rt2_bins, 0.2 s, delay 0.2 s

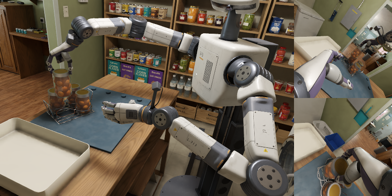R 756 -164 272, 0 0 -100, 96 -26 0, 65, tips 15 6 124, 23 87 126, 7 86 125, -10 43 56, -22 42 51. L 521 82 227, 14 -96 -26, -99 -14 0, 96, tips 15 9 124, 21 -102 125, 4 -102 126, -13 -103 122, -28 -101 104. Base. Camera 612 801 623, -24 -86 -45, -97 23 8

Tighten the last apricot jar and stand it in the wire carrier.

0 128 128 128 128 128 128 123 128 130 128 128 128 128 128 127 128 128 128 128 128 128 128 128 128 128 128 128 128 1 128 128 128 128 128 128 128 128 128 128 128 128 128 128 128 128 128 128
